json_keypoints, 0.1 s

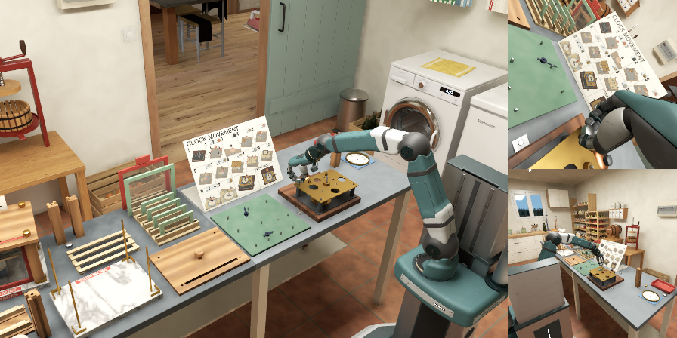R 166 -603 120, -16 -5 -98, 38 -92 -1, 18, tips 15 29 125, 21 62 125, 4 62 125. Base. Camera 1304 601 1186, -51 -68 -53, -81 59 3
{"arm": {"points": [185.5, -596.1, 237.7, 158.4, -585.0, 119.8, 173.1, -620.2, 119.3], "thumb": [15.0, 28.9, 124.7], "index": [21.2, 61.7, 124.9], "middle": [3.6, 62.4, 125.2]}, "base": [0.0, 0.0, 0.000]}

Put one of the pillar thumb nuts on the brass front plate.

{"arm": {"points": [184.7, -596.4, 234.5, 157.4, -590.6, 117.2, 166.7, -611.6, 116.2], "thumb": [15.0, 34.4, 123.3], "index": [21.0, 59.5, 125.1], "middle": [4.2, 57.8, 123.1]}}
